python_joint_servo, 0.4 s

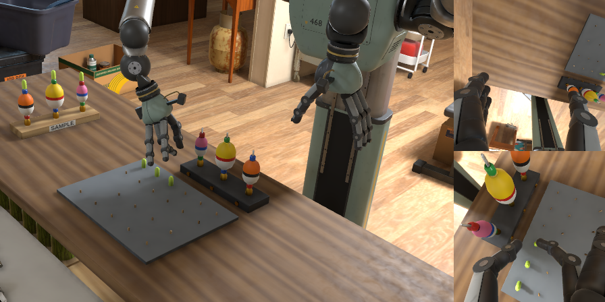R joints 94 59 -117 100 -54 25 116, 468 -250 120, -15 47 -87, 96 29 -1, 23, tips 0 -21 145, 23 103 129, 0 19 147, -23 102 129. L joints 132 31 -125 104 -71 31 -112, 528 189 345, 0 0 -100, 0 -100 0, 126, tips 0 76 145, 23 -74 147, 0 -74 147, -23 -74 147. Torso joints 799. Base. Camera 1559 603 844, -75 -47 -46, -57 82 8
right.servo_j([1.640, 1.027, -2.039, 1.749, -0.946, 0.442, 2.031])
right.gripper.move(0.023)
right.move_thumb(0.000, -0.021, 0.145)
right.move_index(0.023, 0.103, 0.129)
right.move_middle(0.000, 0.019, 0.147)
right.move_ring(-0.023, 0.102, 0.129)
left.servo_j([2.301, 0.534, -2.177, 1.811, -1.238, 0.549, -1.963])
left.gripper.move(0.126)
left.move_thumb(0.000, 0.076, 0.145)
left.move_index(0.023, -0.074, 0.147)
left.move_middle(0.000, -0.074, 0.147)
left.move_ring(-0.023, -0.074, 0.147)
torso.move(0.799)
base.move(0.000, 0.000, 0.000)

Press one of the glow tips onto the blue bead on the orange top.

right.servo_j([1.558, 0.970, -2.079, 1.643, -0.833, 0.431, 2.019])
right.move_thumb(0.000, -0.022, 0.145)
right.move_ring(-0.023, 0.102, 0.130)
left.servo_j([2.303, 0.534, -2.176, 1.811, -1.240, 0.551, -1.964])
torso.move(0.798)
